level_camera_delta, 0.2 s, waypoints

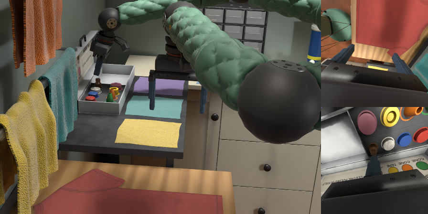R -216 609 1888, -23 97 2, -10 0 -99, 0. L 59 456 1171, 0 100 0, -99 0 10, 110. Base. Camera 708, 2 37 93, 100 -4 0

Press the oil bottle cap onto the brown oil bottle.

R500500501500500500500 L500500500 B500500500
